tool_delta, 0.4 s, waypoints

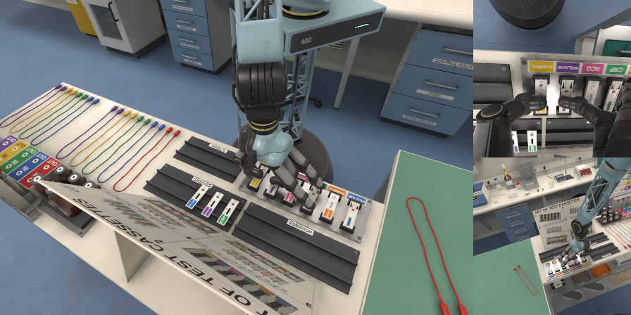R 45 543 396, 6 100 -4, 87 -7 -49, 18, tips 0 -21 154, 30 125 157, 0 21 160, -30 122 159. Camera 565, -4 75 66, 100 5 0

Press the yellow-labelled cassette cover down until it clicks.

R500502510499500500506t500494509i500500501m500501500r500502498
